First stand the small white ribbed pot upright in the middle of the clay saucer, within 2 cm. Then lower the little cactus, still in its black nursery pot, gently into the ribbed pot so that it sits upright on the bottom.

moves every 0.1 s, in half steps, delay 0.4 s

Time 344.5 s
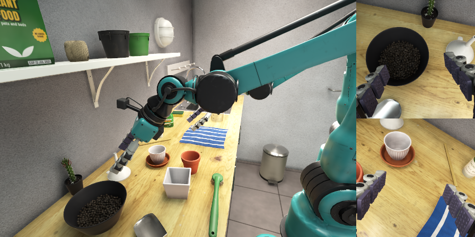C522 R516580436422562491489501599089e642491393 L453571358433574508497487599082e592490324

R556478530 L400542537490514521500
R532486516500502500500 L424532528494512517500
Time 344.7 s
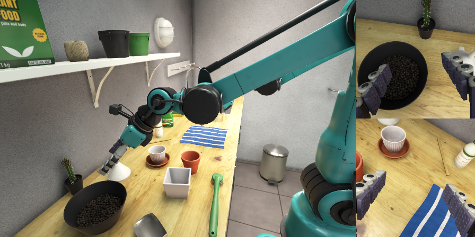C522 R525576442422562493491500600089e648490389 L443576362428569508502490599076e581490327

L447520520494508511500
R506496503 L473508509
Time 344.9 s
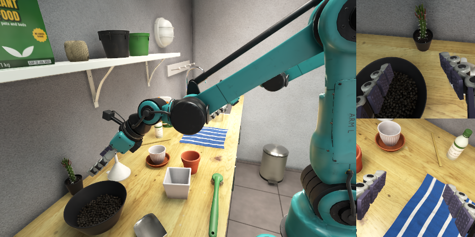C522 R534573447422562494493500600089e653490385 L433580366424564510507493599073e570492331

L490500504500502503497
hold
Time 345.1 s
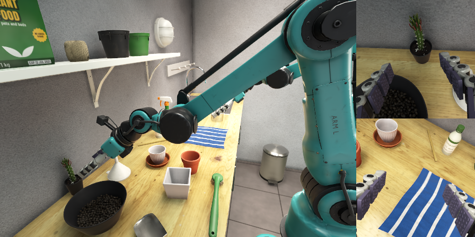C522 R540571450421562495494500600089e655490383 L424584369421560512512497599073e560495334

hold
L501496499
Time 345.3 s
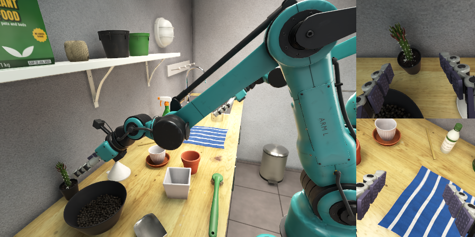C522 R541571451422562495494500600089e656490382 L420586371419557513514499599073e554497336

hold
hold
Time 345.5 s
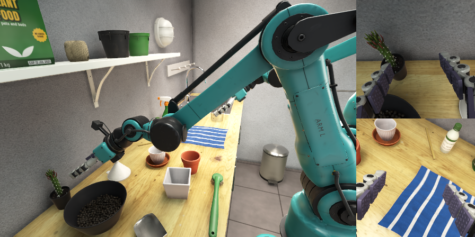C522 R541571451421562496495500600089e656490382 L417587372418556513516500599073e553498337

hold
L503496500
